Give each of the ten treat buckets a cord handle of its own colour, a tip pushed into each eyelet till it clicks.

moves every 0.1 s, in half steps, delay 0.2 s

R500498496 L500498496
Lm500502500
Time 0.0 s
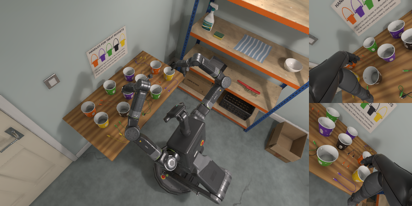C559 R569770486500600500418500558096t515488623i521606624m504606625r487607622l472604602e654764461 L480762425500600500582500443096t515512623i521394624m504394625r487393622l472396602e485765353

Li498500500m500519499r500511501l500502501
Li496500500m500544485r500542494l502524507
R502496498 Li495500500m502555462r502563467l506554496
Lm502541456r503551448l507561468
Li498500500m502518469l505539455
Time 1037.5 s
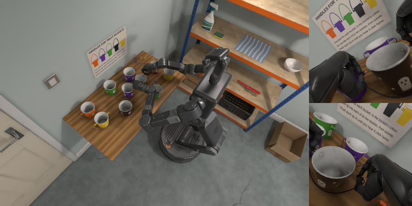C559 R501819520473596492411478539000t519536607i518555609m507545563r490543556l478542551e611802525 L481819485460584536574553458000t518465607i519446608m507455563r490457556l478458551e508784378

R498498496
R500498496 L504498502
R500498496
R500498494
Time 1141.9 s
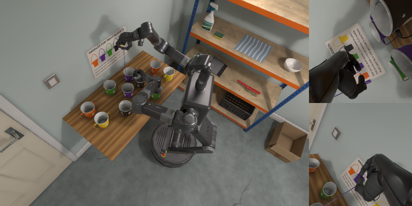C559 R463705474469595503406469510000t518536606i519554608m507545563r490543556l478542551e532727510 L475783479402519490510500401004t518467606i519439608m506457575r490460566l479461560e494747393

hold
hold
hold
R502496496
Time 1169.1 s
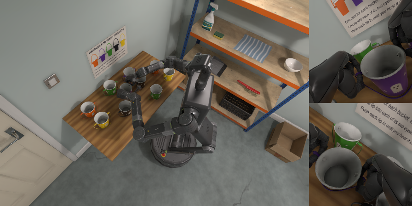C559 R468821488491598483414501550000t516536606i519554608m507545563r490543556l478542551e559784527 L452821460474592530583537459000t515462605i519445607m507455563r490457556l478459551e499785357

R500496492 L508496506t507484490
R500498492 L506496504
R500498492 L506496504
hold
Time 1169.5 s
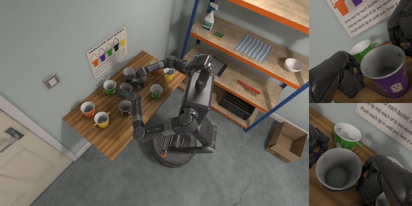C559 R468820488491598483413500550000t515536606i519554608m507545563r490543556l478542551e560784527 L452821460474592530583537459000t515462605i519445607m507455563r490457556l478459551e499785357

hold
hold
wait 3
Rt505515493i504483486
hold
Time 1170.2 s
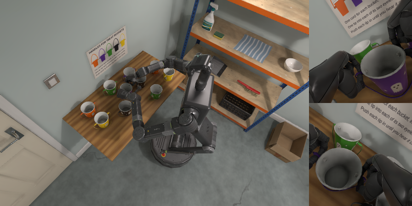C559 R468821488491598483413500550000t515536606i519554607m507545563r490543556l478542551e560784527 L452821460474592530583537458000t516462605i519445607m507455563r490457556l478459551e499785357

hold
hold
hold
hold
hold
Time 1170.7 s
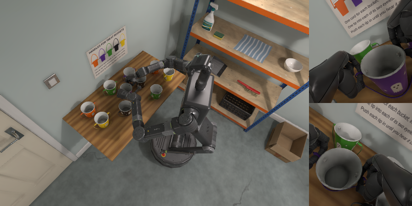C559 R468821488491598483413500550000t516536606i519554607m507545563r490543556l478542551e560784527 L452821460474592530583537458000t516462605i519445607m507455563r490457556l478459551e499785357

Lt507483489i503515491
hold
Rt506516492 L506496502
R502498496 L504496500
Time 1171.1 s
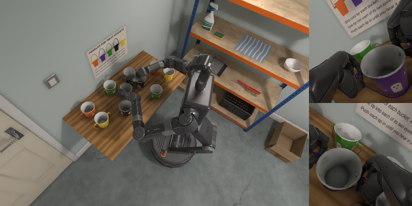C559 R468821488491598483413500550000t516536606i519554607m507545563r490543556l478542551e560784527 L452821460474592530583537458000t516463605i519445608m507455563r490457556l478459551e499785357

L502498498
R502498498 L502498498
hold
L502498498
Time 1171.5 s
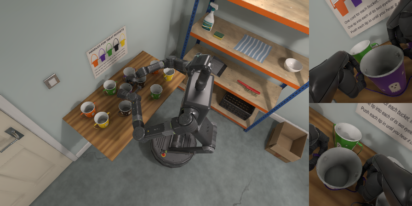C559 R468821488491598483413500550000t517536606i519554607m507545563r490543556l478542551e560784528 L452821460474592531583537458000t519463605i519445608m507455563r490457556l478459551e499785356

hold
hold
R502496498
hold
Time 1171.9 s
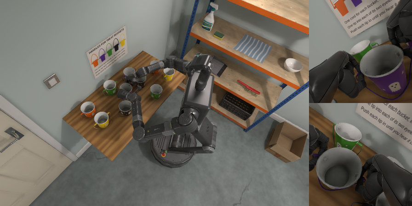C559 R468821488491598483413500550000t517536606i519554607m507545563r490543556l478542551e560784528 L453821460474592531583537458000t519463605i519445608m507455563r490457556l478459551e499785356

hold
hold
hold
hold
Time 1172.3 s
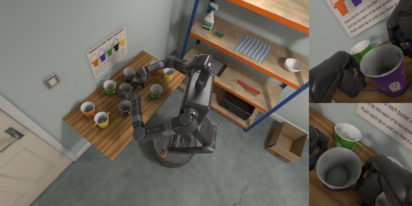C559 R468820488491598483413500550000t517536606i519554607m507545563r490543556l478542551e560784528 L453821460474592531583537458000t519463605i519445608m507455563r490457556l478459551e499785356

hold
hold
hold
hold
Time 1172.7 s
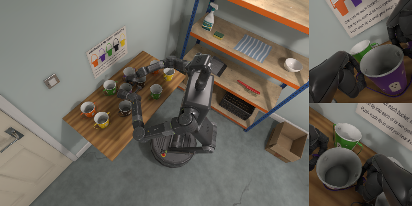C559 R468820488491598483413500550000t517536606i519554608m507545563r490543556l478542551e560784528 L453821460474592531583537458000t519463605i519445608m507455563r490457556l478459551e499785356

hold
Lt502483490
hold
Lt501483490i504516489
hold
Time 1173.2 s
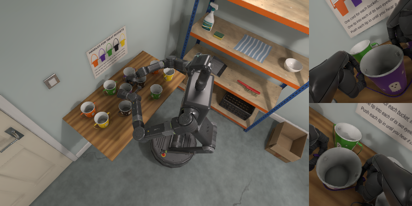C559 R468820488491598483413500550000t518536606i519554608m507545563r490543556l478542551e560784528 L452821460474592531583537458000t519463605i519445608m507455563r490457556l478459551e499785356

hold
hold
hold
R500498498 L500496502
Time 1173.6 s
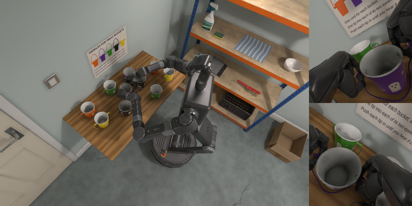C559 R468820488491598483413500550000t518536606i519554608m507545563r490543556l478542551e560784528 L453821460474592531583537458000t518462605i519445608m507455563r490457556l478459551e499785356

R500498496 L502496502
R498498494 L504496504
R498498492 L506498504
R498496490 L506498506
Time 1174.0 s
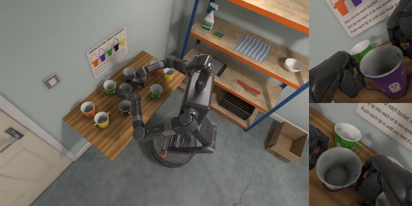C559 R468820488491598483413501550000t518536606i519554608m507545563r490543556l478542551e560784528 L452821460474592531583537458000t518462605i519445608m507455563r490457556l478459551e499785357

hold
hold
R502498494 L506496502
R502498496 L504496500
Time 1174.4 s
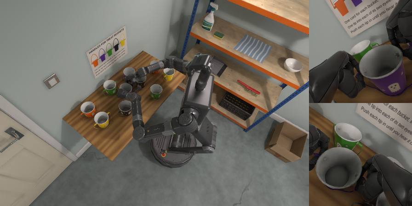C559 R468820487491598483413500550000t518536606i519554608m507545563r490543556l478542551e559784527 L452821460474592530583537458000t517462605i519445608m507455563r490457556l478459551e499785357

hold
hold
hold
hold
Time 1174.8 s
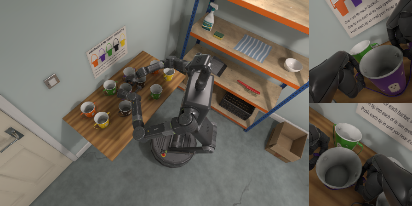C559 R468820487491598483413500550000t518536606i519554608m507545563r490543556l478542551e559784527 L452820460474592531583537458000t517462605i519445608m507455563r490457556l478459551e499785357

hold
hold
hold
hold
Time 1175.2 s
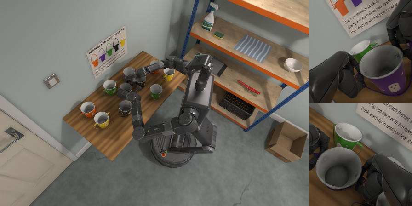C559 R468820487491598483413500550000t518536606i519554608m507545563r490543556l478542551e559784527 L452820460474592531583537458000t517462605i519445608m507455563r490457556l478459551e499785357

hold
hold
hold
Rt502508497i502491494 Lt502491495i502509495
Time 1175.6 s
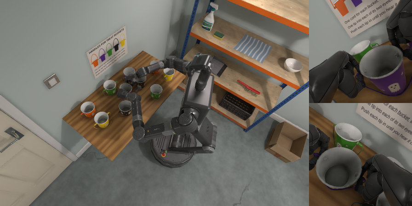C559 R468820487491598483413500550000t518536606i519554608m507545563r490543556l478542551e559784527 L452820460474592531583537458000t517462605i519445608m507455563r490457556l478459551e499785357

Rt499500500i500499500 Lt499500500i500501500
Rt500499500i500501500 Lt500501500i500499500
Rt501498500i500502500 Lt500502500i499499500
R502498498t501498499i500502499 Lt501502500i500498499
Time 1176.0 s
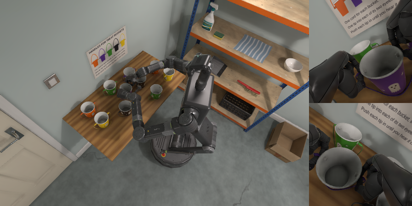C559 R468820487491598483413500550000t518536606i519554608m507545563r490543556l478542551e559784527 L452820460474592531583537458000t517463606i519444608m507455563r490457556l478459551e499785357

Rt501497501i500503499 Lt501503501i500498499
Rt499492500i498510500m500499504r500498503l501498502 Lt500508501i499490499m500501504r500502503l500501502
Rt499494500m500499507r500497504l501498503 Lt500508500i499491500m500500506r500501503l501503503
Ri499507500m500498507r500498507l501498506 Lt500505500i499494500m500500506r500502506l501502505
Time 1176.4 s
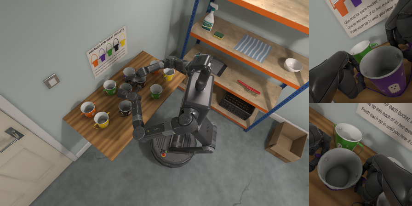C559 R468820487491598483413500550004t518532607i519558607m507545563r490543556l478542551e559784527 L453820461474592531583537458003t517466606i518441608m507455563r490457556l478459551e499785357

Rm499500506 Lm500500506
Rm499500504r500500504 Lm500501505
Rm500501503r500500502l500500502 Lr500500502l500500502
Rr500500502l500500502 Lr500500502
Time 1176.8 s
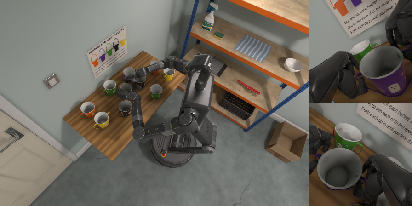C559 R468820487491598483413500550012t517527606i517566608m507543571r490540563l479539557e559784527 L453820461474592531583537458014t517473606i517433608m507455570r490459562l479461556e499785357

R502496500r500500502 L500494498r500500502l500500502
R502490500 L500486496m499500501r500500502
R502484502 L500474494l501500501
R504476502 L500458490m500500501r500501501
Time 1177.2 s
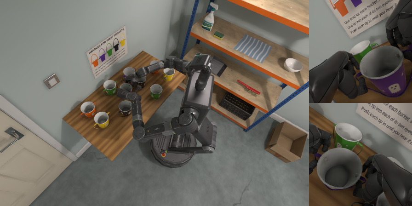C559 R468820487491598483413501550013t517527606i517567608m507544574r490540566l479539559e559784527 L452820461474592531583537458013t517473607i517433608m507456573r490459564l478461558e499785357

R504466502e496482508 L502444486
R504456502502500502500e494478510 L504436472498498500500
R506448504502498502500 L505434456496498498500e483460462
R514444506504496502500 L507440434494498498500e489460444
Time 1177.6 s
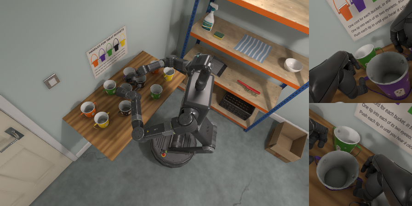C559 R468814488490598483413500550013t517527606i517567608m507544574r490540566l479539559e559781529 L452810458474592530583537458013t517473607i517433608m506456574r490460566l479461559e497781354

R520440510506492504500 L511448416494500498500e497462428
R530442513508488506500 L514454404492498498500e505462418
R536448517510484508500 L516458400492498498500
R542450519512482508500 L514456402492498498500
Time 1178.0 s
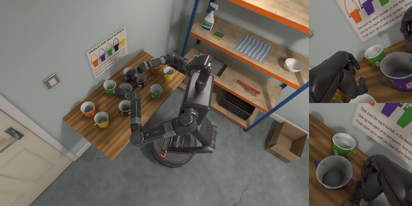C559 R471805490489598486411497546013t517527606i517567608m507544574r490540566l479539559e559777531 L454801445474593527584535458013t517473607i517433608m506456574r490460566l479461559e496775345

R544452521514480508500 L514460400492498498500
R544452523514480510500 L514460400490498498500
R544454523512480510500 L514460400492498496500
R546454523512482510500 L514460400492498496500
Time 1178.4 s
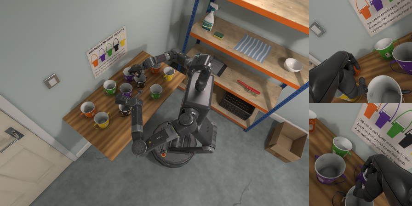C559 R479795494485599493407488534013t517527606i517567608m507544574r490540566l479539559e567772538 L456793425475594521585532458013t517473607i517433608m506456574r490460566l479461559e499768328

R546454521512480510500 L514460400492498498500e545452421
R544456521512482508500 L514462406492498498500
R538460519512484508500 L513464416492498498500
R530468515508488506500 L509472434494498498500
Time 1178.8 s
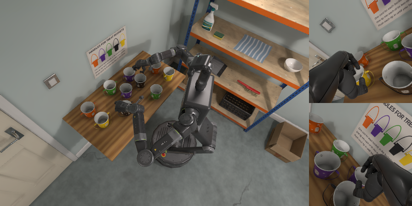C559 R488786499478598499404479520013t517527606i517567608m507544574r490540566l479539559e578767544 L459785405476596516586529457013t517473607i517433608m506456574r490460566l479461559e507760312

R520478510506490504500 L505480454496498498500
R512488506 L504488474
hold
hold
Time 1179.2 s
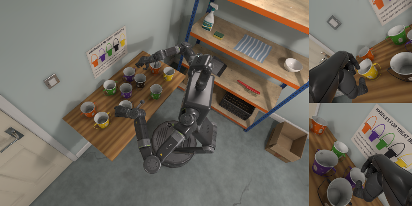C559 R493781502474597503404474511013t517527606i517567608m507544574r490540566l479539559e586762548 L461780393477596512587526457013t517473607i517433608m506456574r490460566l479461559e515754302

R500498500 L500500500
hold
hold
hold
hold
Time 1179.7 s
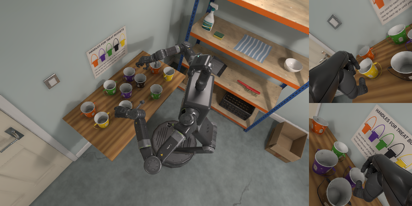C559 R493780502475597503404474511013t517527606i517567608m507544574r490540566l479539559e587761548 L461780392477597512587526457013t517473607i517433608m506456574r490460566l479461559e516753301

R500498502 L500500500
hold
hold
L500498500
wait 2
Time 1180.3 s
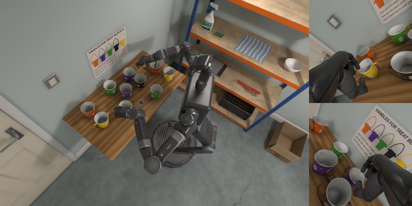C559 R493780502475597503404474511013t517527606i517567608m507544574r490540566l479539559e587761548 L461781392477597512587526457013t517473607i517433608m506456574r490460566l479461559e516753301

hold
hold
hold
hold
